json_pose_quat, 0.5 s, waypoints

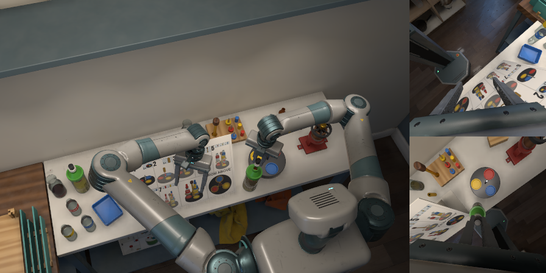R 468 -78 243, 0 0 -100, -71 -70 0, 19. L 455 211 230, -26 17 -95, 55 83 0, 90. Base. Camera -111 404 1678, 45 -19 -87, -31 -95 4
{"right": {"position": [0.468, -0.078, 0.243], "rotation": [0.002, 0.922, -0.387, 0.000], "gripper": 0.019}, "left": {"position": [0.455, 0.211, 0.230], "rotation": [0.150, -0.285, -0.945, -0.045], "gripper": 0.090}, "base": [0.000, 0.000, 0.000]}

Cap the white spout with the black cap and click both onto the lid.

{"right": {"position": [0.464, -0.075, 0.233], "gripper": 0.000}}
